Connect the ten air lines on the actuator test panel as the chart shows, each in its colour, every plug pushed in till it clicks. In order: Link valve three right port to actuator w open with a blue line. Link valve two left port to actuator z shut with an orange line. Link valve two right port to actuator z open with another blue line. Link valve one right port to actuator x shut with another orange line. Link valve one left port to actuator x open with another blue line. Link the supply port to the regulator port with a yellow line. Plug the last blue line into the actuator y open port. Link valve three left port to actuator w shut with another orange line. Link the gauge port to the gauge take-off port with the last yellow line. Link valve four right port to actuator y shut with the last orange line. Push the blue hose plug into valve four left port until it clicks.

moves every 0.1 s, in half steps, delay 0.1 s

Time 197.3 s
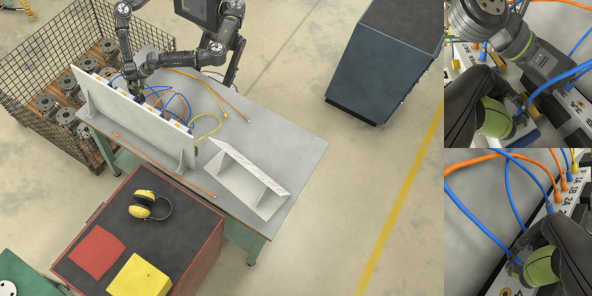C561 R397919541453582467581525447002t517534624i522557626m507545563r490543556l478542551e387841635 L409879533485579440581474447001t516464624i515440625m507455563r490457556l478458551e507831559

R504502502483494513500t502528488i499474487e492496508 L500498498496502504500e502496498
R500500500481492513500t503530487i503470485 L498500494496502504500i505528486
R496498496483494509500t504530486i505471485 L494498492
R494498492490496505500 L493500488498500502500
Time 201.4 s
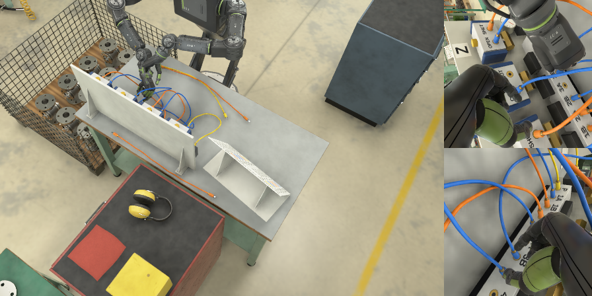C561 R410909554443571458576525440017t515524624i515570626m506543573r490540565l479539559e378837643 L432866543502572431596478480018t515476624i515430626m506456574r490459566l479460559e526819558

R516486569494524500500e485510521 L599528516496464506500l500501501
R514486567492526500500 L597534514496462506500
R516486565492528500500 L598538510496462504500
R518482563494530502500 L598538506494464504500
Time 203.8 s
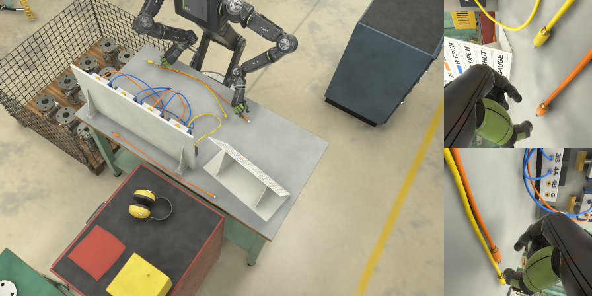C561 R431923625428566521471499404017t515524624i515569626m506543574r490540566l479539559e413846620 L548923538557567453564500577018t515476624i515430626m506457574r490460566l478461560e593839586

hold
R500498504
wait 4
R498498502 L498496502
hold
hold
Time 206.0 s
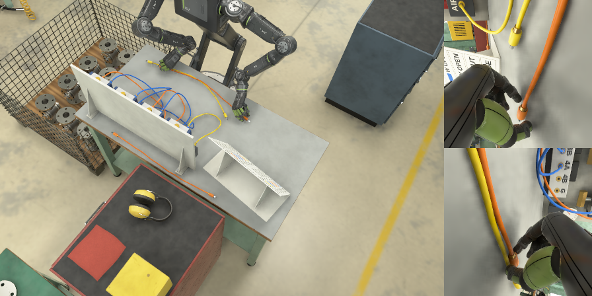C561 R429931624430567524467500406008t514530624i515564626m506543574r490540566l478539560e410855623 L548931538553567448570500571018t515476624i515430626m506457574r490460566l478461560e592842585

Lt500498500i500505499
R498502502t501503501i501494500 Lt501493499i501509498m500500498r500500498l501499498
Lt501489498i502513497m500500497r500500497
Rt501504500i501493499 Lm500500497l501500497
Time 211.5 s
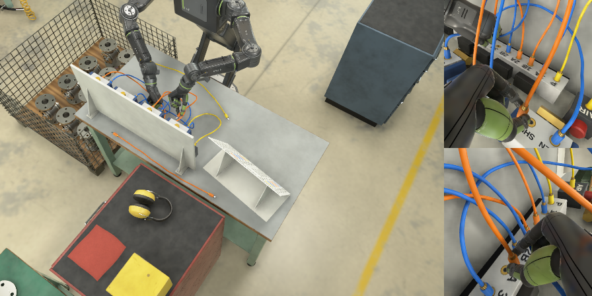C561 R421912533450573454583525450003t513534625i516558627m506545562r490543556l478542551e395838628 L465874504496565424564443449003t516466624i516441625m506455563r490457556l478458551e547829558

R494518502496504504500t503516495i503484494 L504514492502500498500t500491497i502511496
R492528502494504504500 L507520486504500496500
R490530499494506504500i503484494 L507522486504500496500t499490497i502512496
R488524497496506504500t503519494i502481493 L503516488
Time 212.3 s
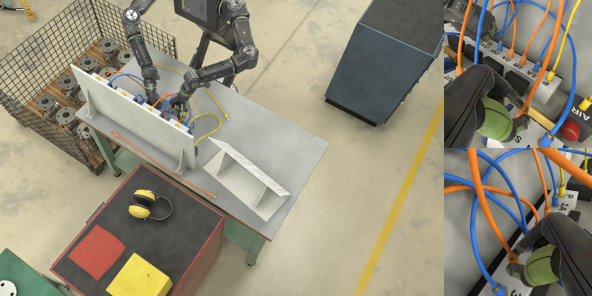C561 R417919530445569453579525445002t513534625i516557626m507545562r490543556l478542551e397845628 L466879498498567426563443447003t515466624i516442625m506455563r490457556l478458551e544832557

R494500496t505531487i504470485 L494498496
R498500498 L496496498500500500500
Lt500488497i502513496
Lt501486496i503515494
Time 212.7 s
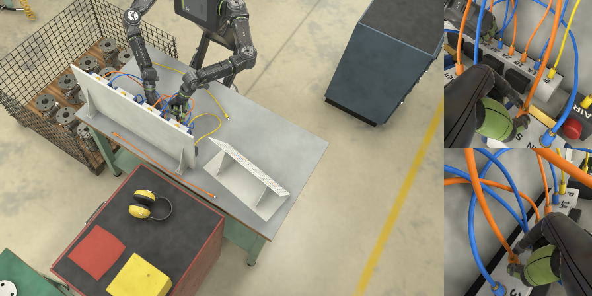C561 R417919529445569453579525445002t513534625i517557626m507545562r490543556l478542551e398845627 L465879497498567426563443447003t515466624i516442625m506455563r490457556l478458551e542832557

Lt501483495i503518493
Lt501481493i503520491
Rt505533486i505469484 Lt501475490i504525488
R498500500t506534485i506467483 L496498500t502472488i506528486
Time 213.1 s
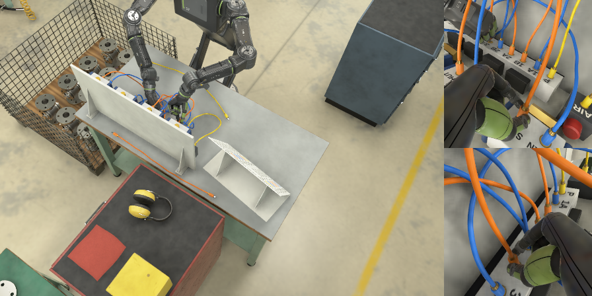C561 R416919529445569453579525445002t513534625i517557626m507545562r490543556l478542551e399845627 L465879497498567426563443447002t516466624i516442625m506455563r490457556l478458551e542832557

R496502496 L494498496t502471487i506529485
R491502489 L490498491
R487500483 L487498485
R485500481 L485498481
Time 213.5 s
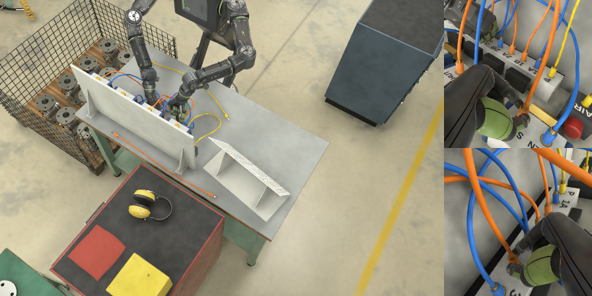C561 R416919528445569453579525445002t513534625i516557626m507545562r490543556l478542551e400846626 L464879496498567426563443447001t516465624i516442625m506455563r490457556l478458551e540832556

R483500481 L485498479
R483500483 L487500481
hold
Lt499473488
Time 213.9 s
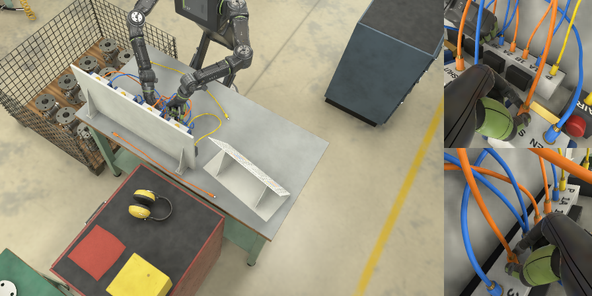C561 R415919526445569453580525445002t516533625i516556626m507545562r490543555l478542551e402847625 L463879494498567426563444447001t518465624i516442625m506455563r490457556l478458551e537833556

hold
Lt498474489i505528486
R490502495t502533486i505471485 L494500492t498476490i505527487
R492502502t502532487i505472486 L498500498t497477491i504525488
R496502506t502530488i505472487 L500500502t497478491
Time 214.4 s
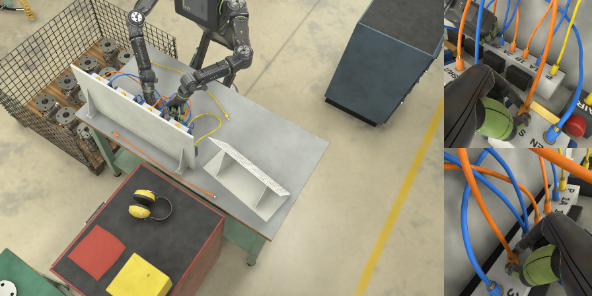C561 R415919526445569452580525445002t516533625i517556626m507545562r490543555l478542551e402847625 L463879495498567426563444447001t518465624i516442625m506455563r490457556l478458551e537833556

R500500508i504473487 L502500504500500500500i504524489
Rt503529488 L502498504t497478491i503523489
R500500506t503529489i505473488 Lt498479492
hold
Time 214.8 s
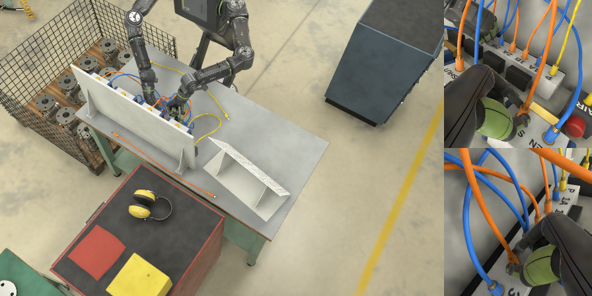C561 R415919526445569452579525445002t515533625i517557626m507545562r490543555l478542551e400846626 L463879495498567426563444447002t516465624i516442625m506455563r490457556l478458551e539833556

Rt503528489
Ri505473488 Li503522490
R498500502 L498498502
Ri505474488 L498498500t498484495i501517493
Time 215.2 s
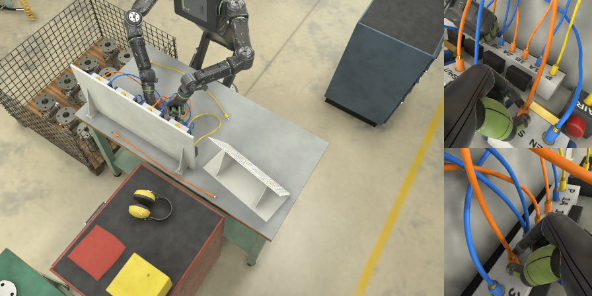C561 R415919526445569452580525445002t514534625i516557627m507545562r490543555l478542551e400846626 L463879495498567426564444447002t516465624i519442625m506455563r490457556l478458551e539833556

R496500500t503519493i503482492m500500502r500499502l500499501 L496500500t499495499i498507498
R494500498t501503497i500499497m500499507r500498506l501498505 L496500498t500501500i498499500
Rt501492499i499511499m500497508r500499507l500499506 Lt501503500i501497500
R498500500t500490499i499512499m499500510r500498509l501498507 L496498498t500505500i500495500
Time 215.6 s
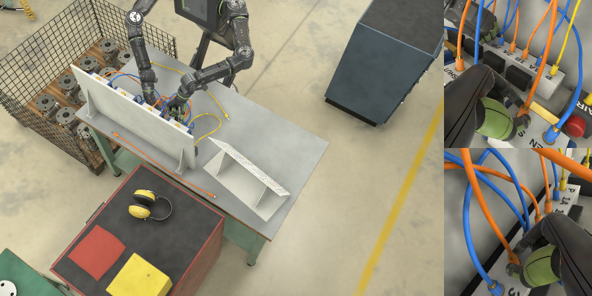C561 R415919526445569452580525445003t515533624i516559625m507543566r490542559l478540554e401847626 L463879495498567426563444447004t516467624i516440626m506455563r490457556l478458551e538833556

R504494506502500500500t500490500i499513500m499501507r500499507 L500492502t499509500i499490500m500501505r500502504l500501504
R511488517504498498500t500495500i499511500m499502506r500498506 L504482508m500501504l500501503
R520472529506496496500t500499501i499510501m500501505r500500505 L513464517500496502500i499495500m500502508r500502507l501502506
R526454542508496494500 L523454523500490506500t499501500m500500506l501501503e536480506
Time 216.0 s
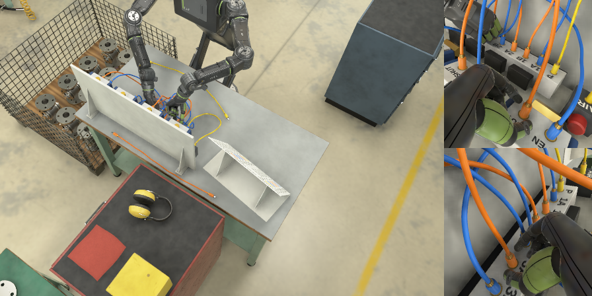C561 R416918528446570453580525446018t515523624i515569624m506544575r490540566l479539559e399845626 L463877495498567426564444447017t515475624i516431625m506456567r490459559l478460554e539832556

R519434549504504496500t500501500 L538458532497484510500m500500506r500500504l500500503e559482511
R507424554500514498500r499500500 L554474539497480514500m500500502r500500502l500500502e575490516
R497420560496522498500i500497500m500500498 L570498546497476516500m500500502r500500502e589508523
R490420566494530500500i500495500 L577518550497474518500e596520531
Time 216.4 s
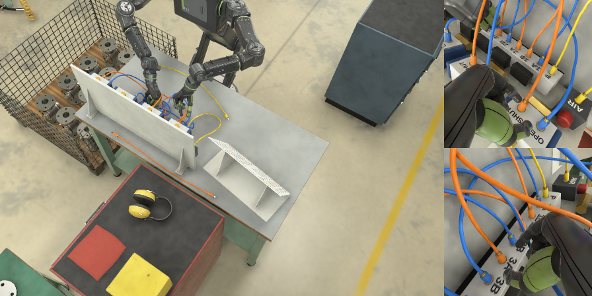C561 R419905538446572457578525443020t515524624i515575625m506544578r490540569l479539559e391835631 L473871501502566425574449457017t515476624i516431625m506457573r490459564l478460558e551829559

R490430572494532500500i500495500m500500498r500500499 L577536556497474518500m500499501r500500502l501500501e596522539
R492440578494532500500m500499498r501500498 L575544556497472520500
R495454586492534502500 L573552560499470520500
R499466592492534502500m500500499r500500498 L571552562499470520500
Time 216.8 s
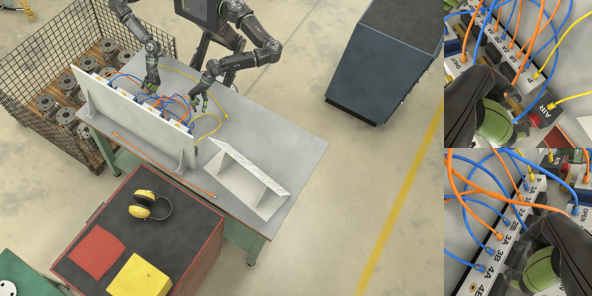C561 R417891553437570467563521425018t515524624i515570625m506543575r490540567l479539559e383827638 L490879513508564424588459475017t515476624i516431625m506456574r490459566l479461559e572833568

R503482594494532502500e485488519 L567552564497472518500
R505496596494530502500e491494512 L564554566497472518500r500501500
R503514596496522502500 L560556568497470520500
R501528592498514500500 L558554569497470520500
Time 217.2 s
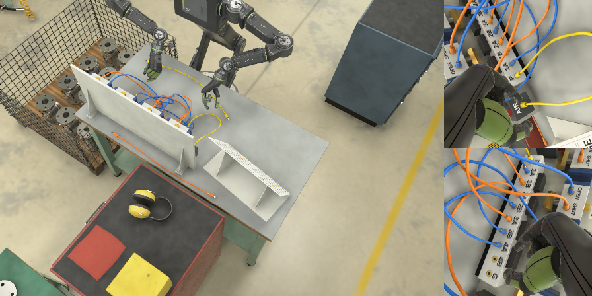C561 R417889573430568477545517412017t515524624i515569625m506544574r490540566l479539559e379825643 L504891527515564425596472496017t515476624i516431625m506456574r490460566l479461559e588837580

R495540590500508500500 L554556571497472520500
R493546588 L552558573497470520500
R491550588498504500500e481534523 L548558575497470520500
R489550586496508500500 L544558573497472518500
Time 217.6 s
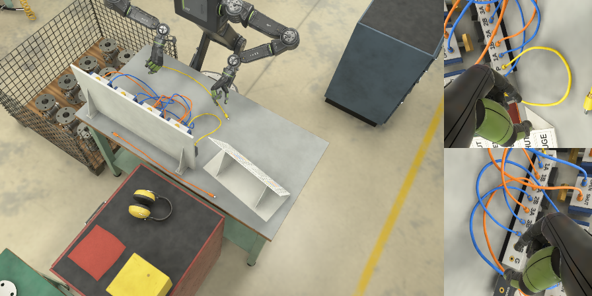C561 R416898592429568480541516410017t515524624i515569625m506544574r490540566l479539559e374831648 L516904542522565428597486518017t515476624i516431625m506456574r490460566l479461559e596836591

R489548586494512500500 L534558564497474518500
R487550585490516499500 L521560551497478516500
R487548585488518499500 L501552520497484510500
R487548583490518499500 L487542489500492506500
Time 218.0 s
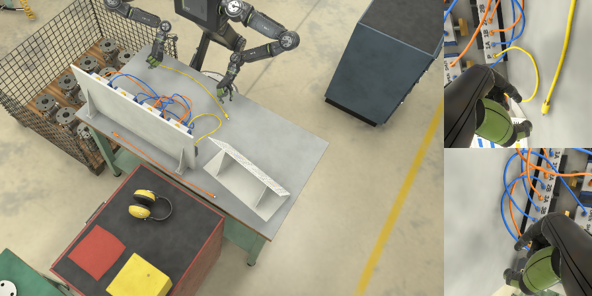C561 R413909610428567483532510406017t515524624i515569625m506544574r490540566l479539559e371841654 L523917554526567431594499534017t515476624i516431625m506456574r490460566l479461559e596838590

R489548582490518497500e495592558 L490530467500496502500
R492546578490518499500e493604580 L500518460
R494540568490514499500e504588576 L502508462
R499532554492510500500e507562558 L500502466
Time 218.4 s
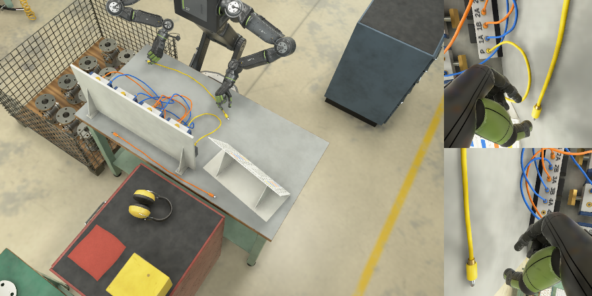C561 R411919627427567487520503402017t515524624i515569625m506544574r490540566l479539559e369860666 L522923547528567431593500537017t515476624i516431625m506456574r490460566l479461559e591843585

R502522532496506500500e506538536 L496500472
R501512516e507522522 L495500480
R500506506e503510512
hold
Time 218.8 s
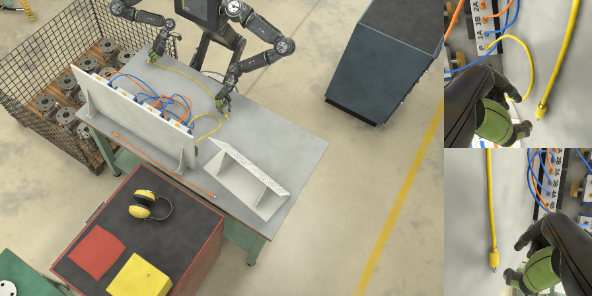C561 R411924633427567488516500401017t515524624i515569625m506544574r490540566l479539559e370869675 L521924541528567431593500537017t515476624i516431625m506456574r490460566l479461559e591843584

L498498502
R500498502
R500500502
R498506504 L502504502500494500500
R498514506e503512516 L504512502500486500500
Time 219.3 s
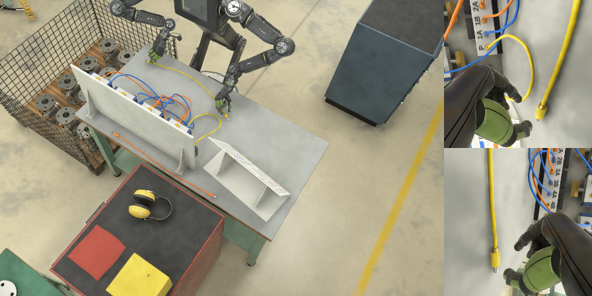C561 R411924633427567488516500401017t515524624i515569625m506544574r490540566l479539559e370870676 L521924541528567431593500537017t515476624i516431625m506456574r490460566l479461559e590843583

R498520506e505518522 L506518500500486500500e479512479
R498524506e505518520 L504520500500488500500e479512481
R498522504e505514518 L502520498498492500500
R498518502e505512518 L502522502
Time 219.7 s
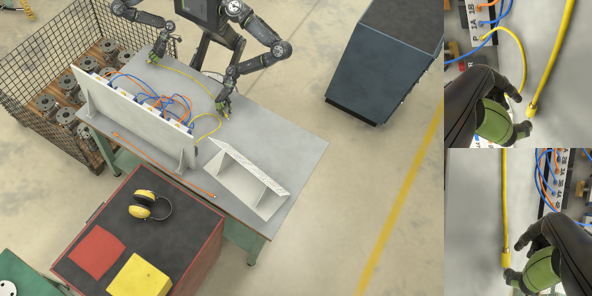C561 R411929633427567488516500401017t515524624i515569625m506544574r490540566l479539559e371873679 L522928541534567434589500546017t515476624i516431625m506456574r490460566l479461559e587845580

R500516502e505512516 L502516502
R500512502e505512512 L500510502
Re504506508
hold
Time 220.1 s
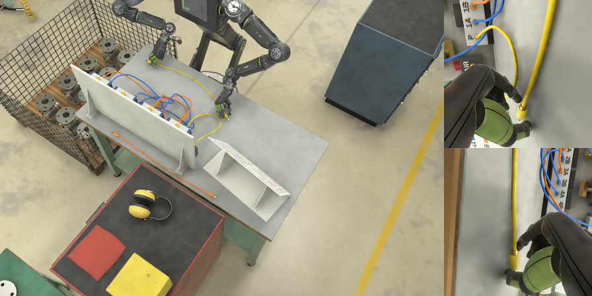C561 R411932633427567488516500401017t514524624i515570625m506544574r490540566l479539559e372875683 L522931541534567434588501547017t514476624i515431625m506456574r490460566l479461559e585848578

L500500502t501500500
Rt501504500i500495500 Lt501495500i500505500
hold
R500500502t501504500i500494500 Li500505500
Rt501504500i501494500 Lt501496500i501506500
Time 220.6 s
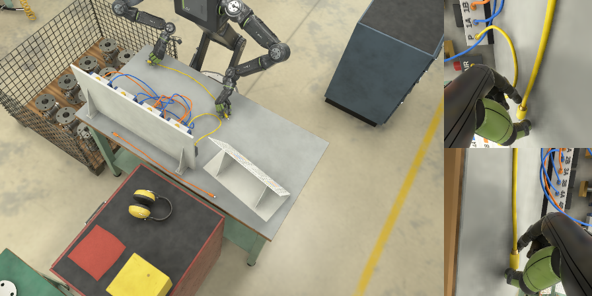C561 R411932633427567488516500401014t514526624i515567626m506544574r490540566l479539559e372875683 L522931541534567434588501547013t514473624i515433626m506456574r490460566l479461559e584848578

Rt501504500i501494500 Lt501496500i501506500
Rt501504500i501493499 Lt501496500i501507500
Rt500504500i501492499 Lt501496500i501508499
Rt500504500 Lt500496500i501508499
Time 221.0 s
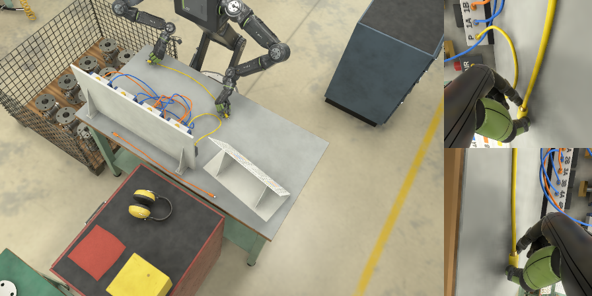C561 R411932633427567488516500401008t515530624i515562626m506544574r490540566l479539559e372875683 L522931541534567434588501547007t515469624i515437626m506456574r490460566l479461559e584848578

Rt501503499i501496499 Lt500496500i501508499
Rt501507498i501492497m500500498r500500498l500501499 Lt501497499i501505498
Rt502511496i502488495m500500497r500500497l501500497 Lt501493498i502509497m500500498r500499498l500500499
Rm500500497r500500497l501500497 Lt501489496i502513495m500500497r500500497l500500497
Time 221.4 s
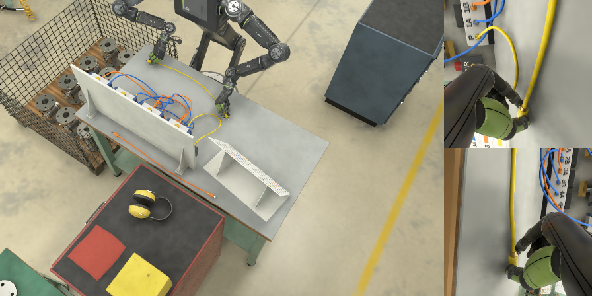C561 R411932633427567488516499401005t515531624i516560626m506544574r490540566l479539559e372876683 L522931541534567434588501547004t515467625i515441626m506456574r490460566l479461559e584848578

Rt502511497i502489497m500500497r500500497l501501497 Lm500500497r500500497
Rm500500497r500500497l501500498 Lt501489497i502513496m500500497r500500497l501499497
Rm500500497r500500497l500500498 Lt501489497m500500497r500500497
Rm500500497r500500497l500500498 Lm500500497r500500497l501499498
